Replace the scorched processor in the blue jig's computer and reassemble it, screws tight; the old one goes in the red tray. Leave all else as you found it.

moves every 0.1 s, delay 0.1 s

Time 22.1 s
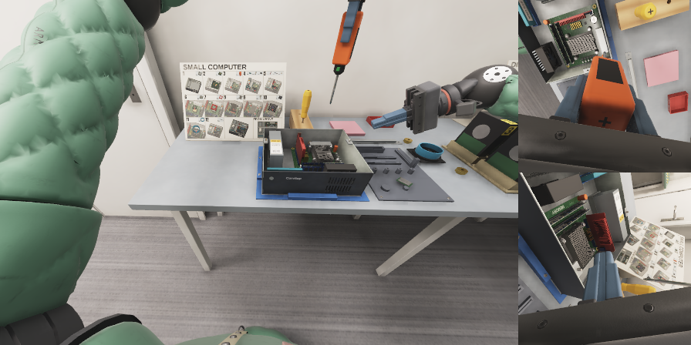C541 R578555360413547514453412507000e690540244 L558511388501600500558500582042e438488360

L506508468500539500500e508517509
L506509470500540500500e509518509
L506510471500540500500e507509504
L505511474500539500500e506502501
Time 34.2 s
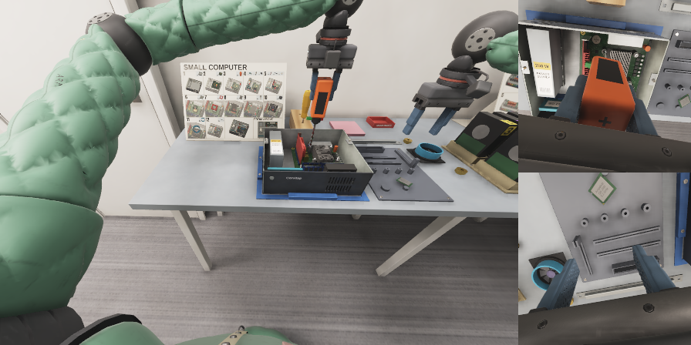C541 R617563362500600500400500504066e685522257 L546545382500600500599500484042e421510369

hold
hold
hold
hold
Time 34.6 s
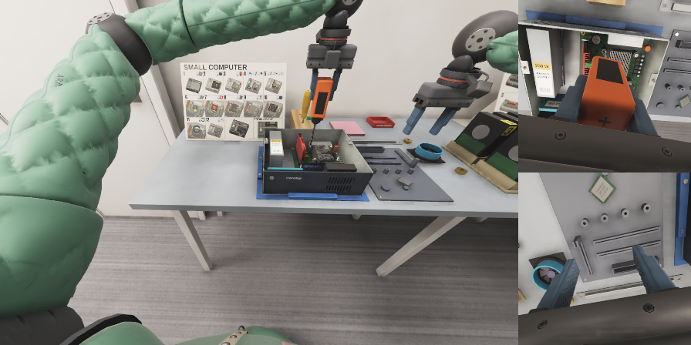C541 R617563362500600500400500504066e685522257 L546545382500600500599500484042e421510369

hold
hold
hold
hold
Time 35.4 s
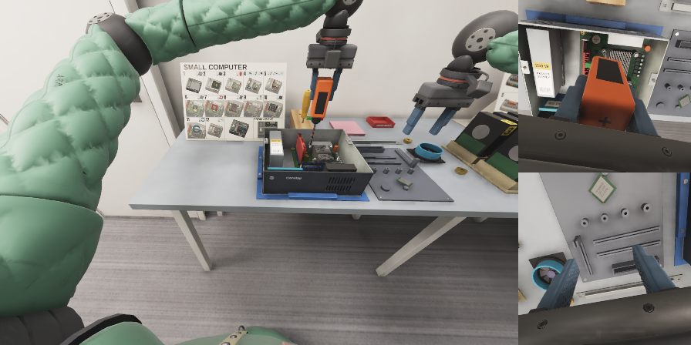C541 R617563362500600500400500504066e685522257 L546544381500600500599500484042e422510368

L510485498e516494500
L523487497e528494501
L534493497e540498503
L538499497e542501503
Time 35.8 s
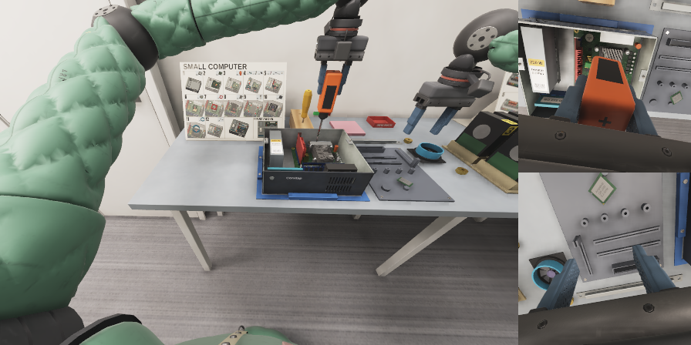C541 R617562361500600500400500504066e685522256 L553540381500600500599500484042e426507368

L532501498e536502502
L519504498e524505502
L507505499e513508503
L500504499e507507503
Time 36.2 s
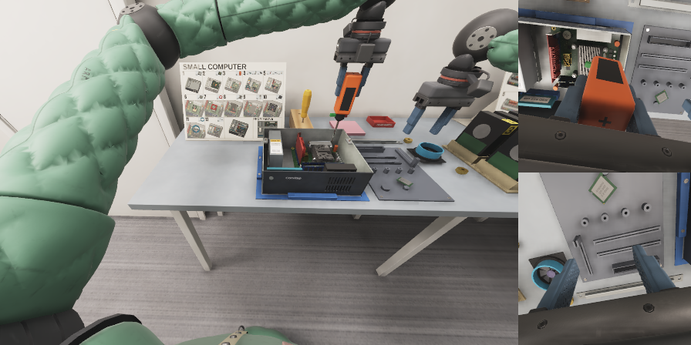C541 R617563361500600500400500504066e684522256 L564542380500600500599500484042e439507368

hold
hold
hold
hold
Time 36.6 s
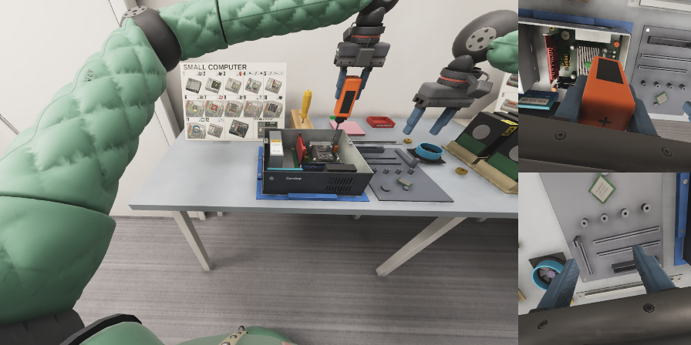C541 R617563361500600500400500504066e685522256 L564544380500600500599500484042e439508369

hold
L499498499
L499500500
L499503500
L499506499
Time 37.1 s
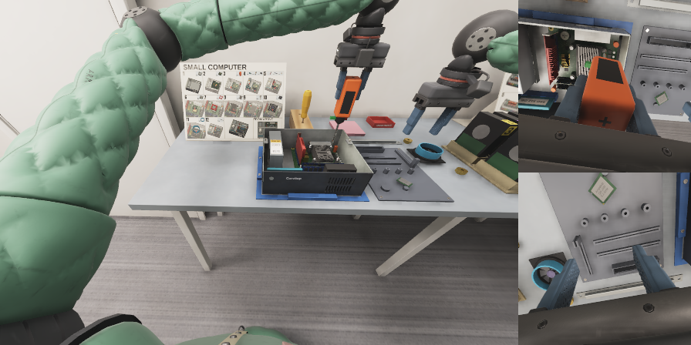C541 R617563361500600500400500504066e685522256 L564545381500600500599500484042e439509369

L499506499
L499505499
L499505499
hold
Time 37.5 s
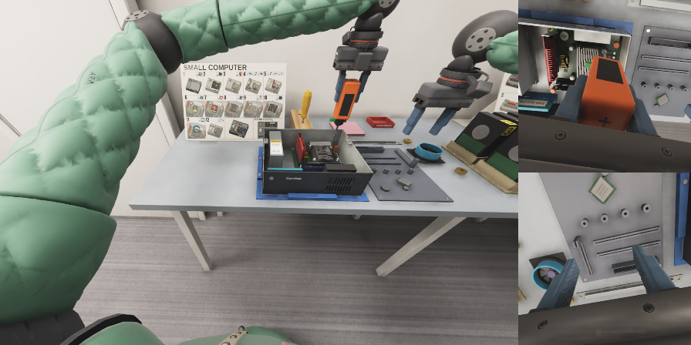C541 R617563362500600500400500504066e685522257 L564546381500600500599500484042e439509369

hold
hold
hold
hold
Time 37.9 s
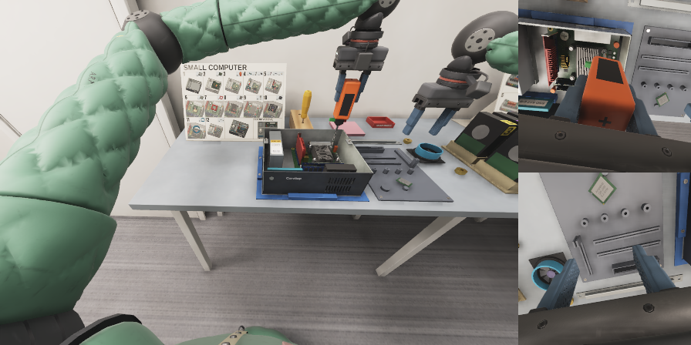C541 R617563362500600500400500504066e685522257 L565546381500600500599500484042e440509369

hold
hold
hold
hold
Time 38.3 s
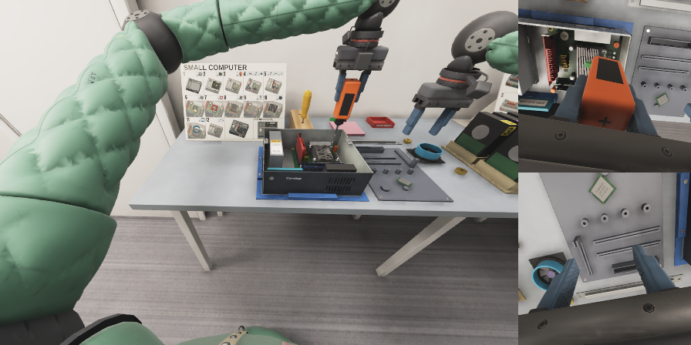C541 R617563362500600500400500504066e685522257 L565545381500600500599500484042e440509369

hold
L499506500
hold
L499505499
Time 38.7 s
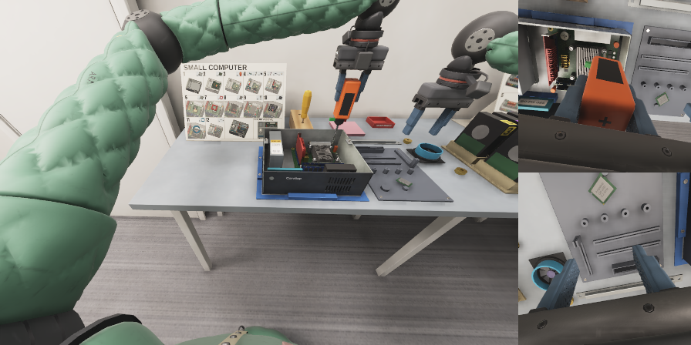C541 R617563362500600500400500504066e685522257 L565545381500600500599500484042e440509370

hold
hold
hold
hold
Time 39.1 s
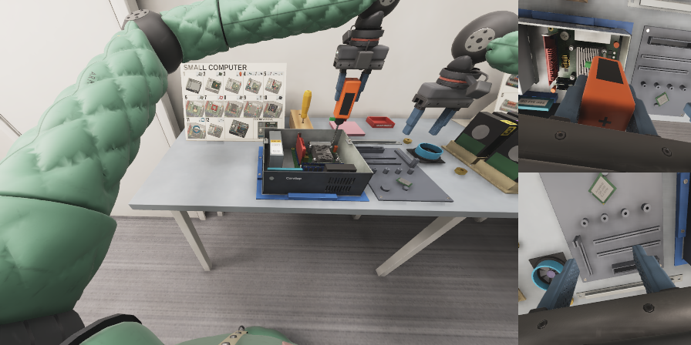C541 R617563362500600500400500504066e685522257 L565545381500600500599500484042e440509369

hold
hold
hold
hold
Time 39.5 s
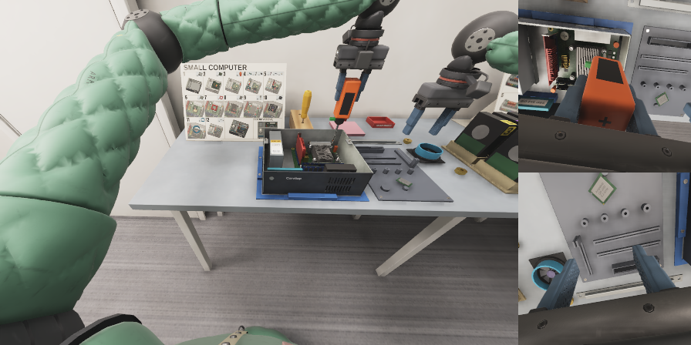C541 R617563362500600500400500504066e685522257 L565545381500600500599500484042e440509369

hold
hold
hold
hold
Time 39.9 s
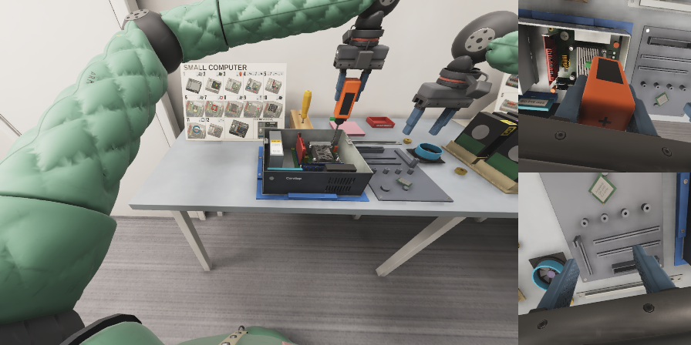C541 R617563362500600500400500504066e685522257 L565545381500600500599500484042e440509369

hold
hold
hold
hold
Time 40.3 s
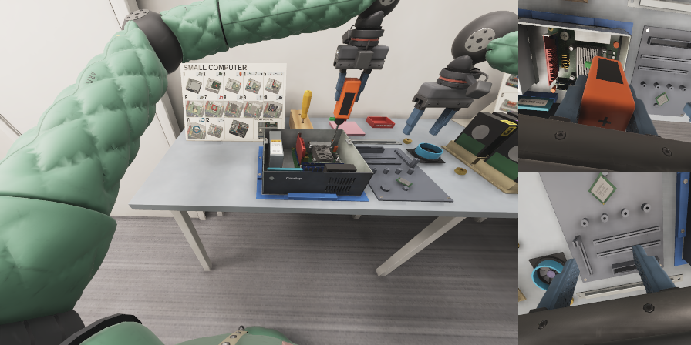C541 R617563362500600500400500504066e685522257 L565545381500600500599500484042e440509369

hold
hold
hold
hold
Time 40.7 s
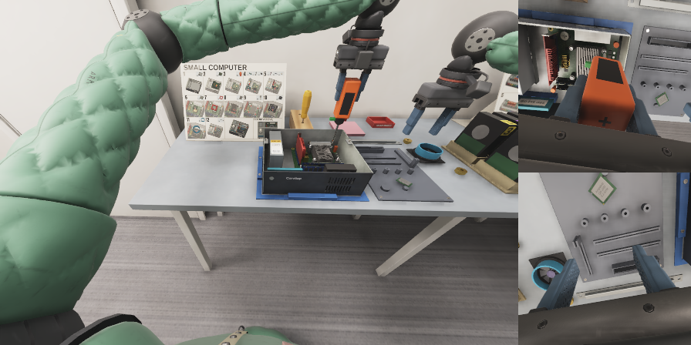C541 R617563362500600500400500504066e685522257 L565545381500600500599500484042e440509369

L499501499
L499496499
L496490497
L492484493
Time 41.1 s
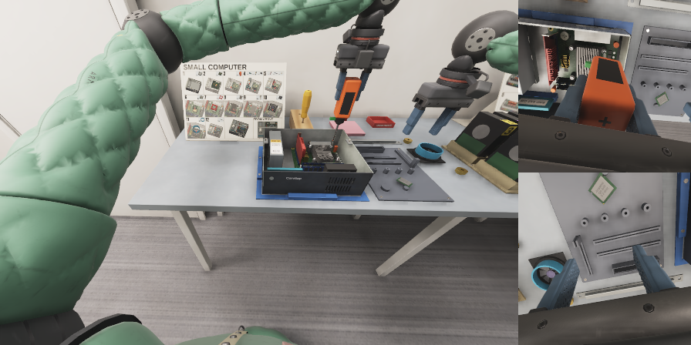C541 R617563362500600500400500504066e685522256 L565545381500600500599500484042e440509369

L483486484e489495498
L475493475e480497498
L468497469e472499498
L465498468
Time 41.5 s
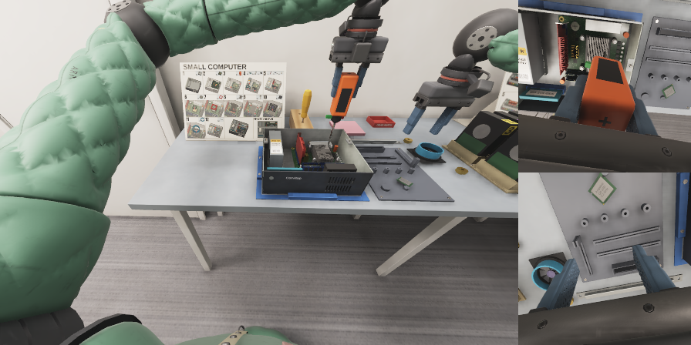C541 R617562361500600500400500504066e685522256 L555541372500600500599500484042e430506368

L469499471
L476501477
L487504486
L494505494
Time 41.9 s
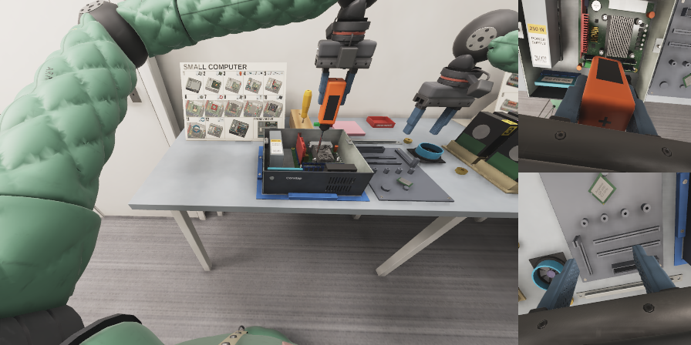C541 R617562362500600500400500504066e685522256 L546542363500600500599500484042e422506367

L498504498
hold
hold
hold
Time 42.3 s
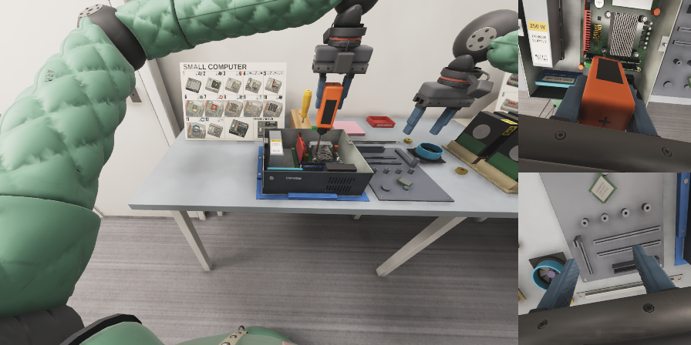C541 R617563362500600500400500504066e685522256 L545544362500600500599500484042e420507367

L499499499
L499501499
L499504499e502504502
L498505499e502504502
